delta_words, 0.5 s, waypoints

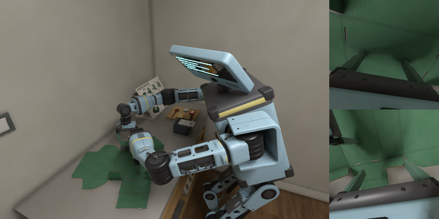R -242 673 935, 7 99 -11, -100 8 2, 110. L -158 739 781, -1 100 0, 6 0 100, 104. Base. Camera 754, -1 44 90, 100 2 0

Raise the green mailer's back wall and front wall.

R right 48 up 25 near 1 tipright 8 close 1 L right 1 down 14 near 1 tipaway 0 open 1 B500500500
